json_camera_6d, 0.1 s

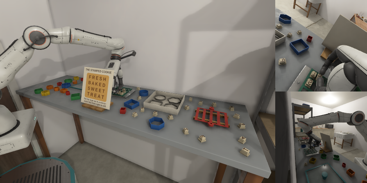R -120 1 860, 15 90 40, -39 43 -82, 2, tips 24 49 155, 26 81 157, 9 64 89, -15 61 80, -31 59 72. Base. Camera 1189, -2 -92 -39
{"arm": {"position": [-0.120, 0.001, 0.860], "rotation": [0.910, 0.031, -0.414, -0.387, 0.426, -0.818], "gripper": 0.002, "thumb": [0.024, 0.049, 0.155], "index": [0.026, 0.081, 0.157], "middle": [0.009, 0.064, 0.089], "ring": [-0.015, 0.061, 0.080], "little": [-0.031, 0.059, 0.072]}, "base": [0.000, 0.000, 0.000]}

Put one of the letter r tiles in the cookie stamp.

{"arm": {"position": [-0.117, 0.001, 0.860], "rotation": [0.910, 0.031, -0.414, -0.386, 0.426, -0.818], "gripper": 0.000, "thumb": [0.025, 0.057, 0.151], "index": [0.027, 0.073, 0.154], "middle": [0.009, 0.063, 0.090], "ring": [-0.015, 0.062, 0.079], "little": [-0.031, 0.059, 0.072]}, "base": [0.000, 0.000, 0.000]}
